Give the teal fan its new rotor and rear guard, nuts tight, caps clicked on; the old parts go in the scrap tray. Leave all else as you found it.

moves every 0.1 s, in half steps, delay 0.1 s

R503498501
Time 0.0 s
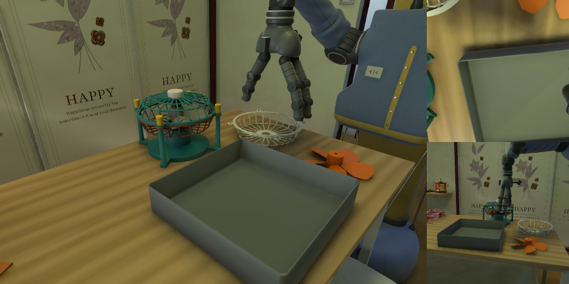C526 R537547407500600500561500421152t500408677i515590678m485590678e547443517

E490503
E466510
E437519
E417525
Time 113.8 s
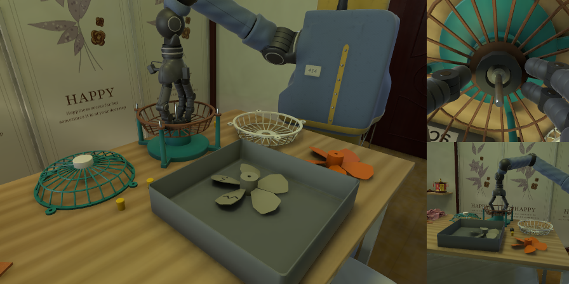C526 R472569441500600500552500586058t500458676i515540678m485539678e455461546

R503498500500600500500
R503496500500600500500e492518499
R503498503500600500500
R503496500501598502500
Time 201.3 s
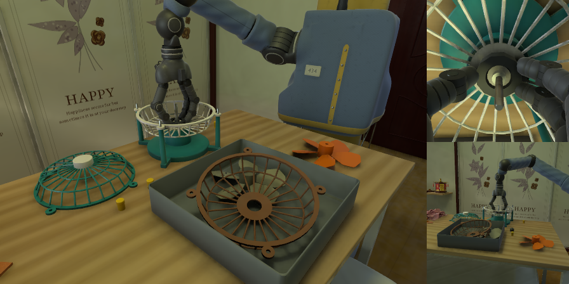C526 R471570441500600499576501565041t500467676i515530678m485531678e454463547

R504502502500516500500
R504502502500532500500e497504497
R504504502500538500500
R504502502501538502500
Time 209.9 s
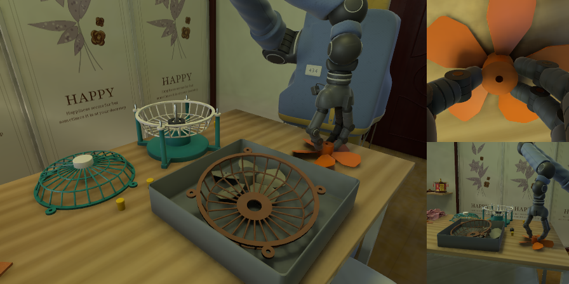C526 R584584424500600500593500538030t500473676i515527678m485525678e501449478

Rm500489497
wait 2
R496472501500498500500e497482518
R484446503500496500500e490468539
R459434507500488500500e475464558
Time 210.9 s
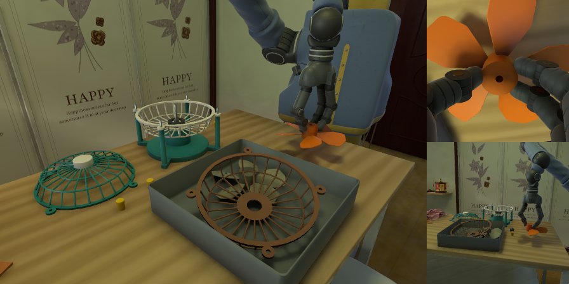C526 R568568427501600500586499551030t500473676i515526678m485525678e494441494

R398432513501474502500e461474593
R396434514501474502500e467476590
R396434514500472503500e472478587
R393440514500472503500e477484580
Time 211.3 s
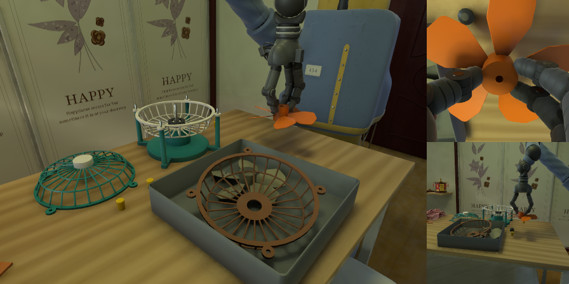C526 R546554430501600500575499566030t500473676i515526678m485525678e485435515

R390448514500472503500e480488575
R384464516501472502500e479494566
R382478516501470502500e478500559
R379488515500468503500e477506552
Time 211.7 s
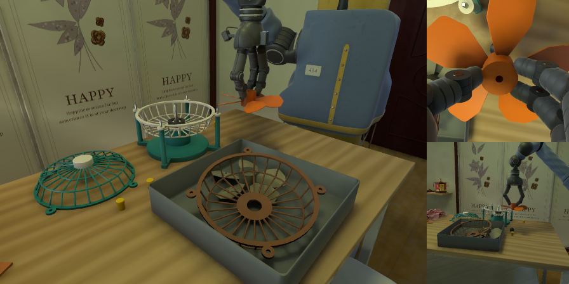C526 R522545433502600500560499580030t500473676i515526678m485525678e480433532

R377494517500468503500e479508548
R377494517500470503500
R379494515501470504500
R382496516501470504500e489508527
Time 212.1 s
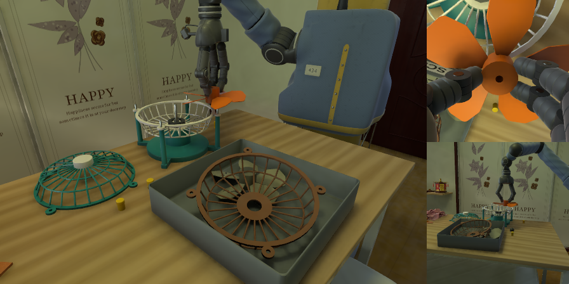C526 R496544437502600500540499592030t500473676i515526678m485525678e475434543

R388496513500472503500e490506523
R409496511500476503500e493504516
R435496509500484503500e495504507
R467498504500492503500
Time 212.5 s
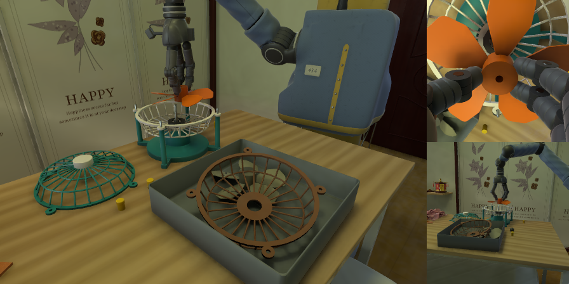C526 R474544440502600500522500598030t500473676i515526678m485525678e473436549

hold
hold
R506496501500500503500
hold
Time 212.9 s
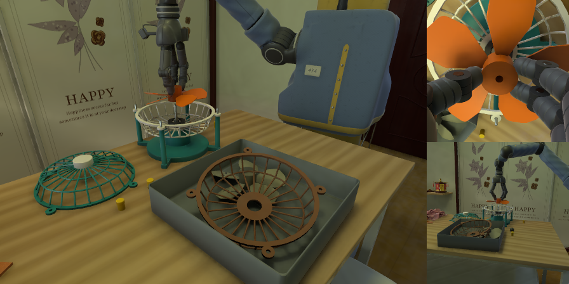C526 R471544440501600500520500598030t500473676i515526678m485525678e473436549

R503498500
R500502500501500502500
R500506500
R503508500501500502500
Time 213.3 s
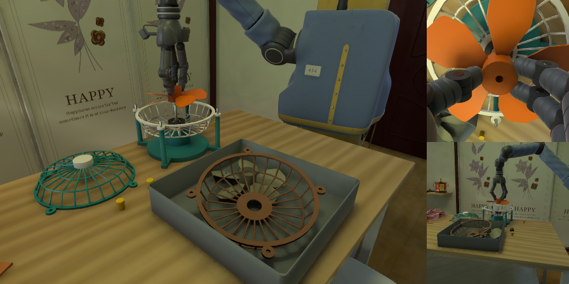C526 R471545440500600500520500598030t500473676i515526678m485525678e473436549

R503510500501500502500
R503508500
R503508500e485516494
R504508502e482520497
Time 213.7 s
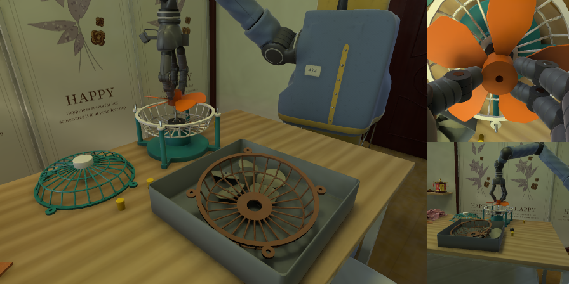C526 R471547440499600501520499598030t500473676i515526678m485525678e473436548

R503506500e486516496
R503502500
hold
hold
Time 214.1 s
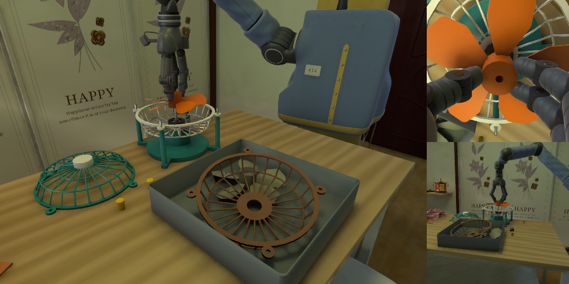C526 R471549440499600501520499598030t500473676i515526678m485525678e470439547

hold
hold
R503512500
R503526500
